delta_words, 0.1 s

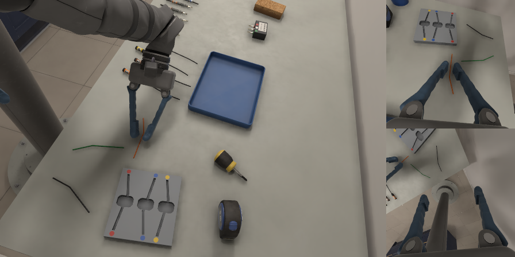R -313 340 210, 0 100 0, -60 0 -80, 124. L -71 543 332, -16 70 -69, -97 1 23, 13. Camera 569, 9 83 55, 99 -10 0

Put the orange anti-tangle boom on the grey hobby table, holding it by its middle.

L right 3 up 37 away 12 tipaway 0 open 40
